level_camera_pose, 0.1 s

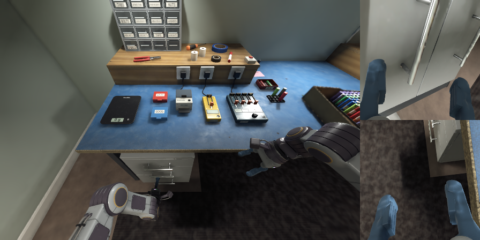R 242 434 161, -48 87 0, -12 -6 99, 55. L -135 822 166, -1 65 76, 1 76 -65, 72. Base. Head 0 50. Camera 932, 0 77 64, 100 0 0
R561609290452587500488494599055 L466706292499565576501576435072 B500500500 E500500

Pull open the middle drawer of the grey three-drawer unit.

R565595296447585503501497600055 L466705292499564576501576436072
